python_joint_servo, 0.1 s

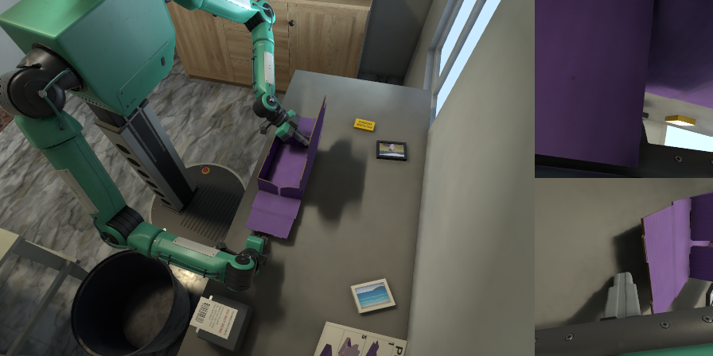R joints 21 19 -14 73 67 -91 -1, 574 -188 842, -10 70 -71, -11 70 71, 0. L joints 28 47 -74 109 -12 -61 94, 545 225 861, 77 2 -64, -12 99 -11, 2. Torso joints 798. Base. Camera 817 -454 1812, -30 43 -85, 89 45 -9
right.servo_j([0.369, 0.324, -0.248, 1.266, 1.170, -1.581, -0.020])
right.gripper.move(0.000)
left.servo_j([0.485, 0.817, -1.284, 1.903, -0.215, -1.061, 1.649])
left.gripper.move(0.002)
torso.move(0.798)
base.move(0.000, 0.000, 0.000)

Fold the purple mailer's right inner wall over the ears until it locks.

right.servo_j([0.359, 0.305, -0.261, 1.302, 1.155, -1.573, 0.017])
left.servo_j([0.487, 0.807, -1.288, 1.891, -0.221, -1.072, 1.639])
left.gripper.move(0.000)
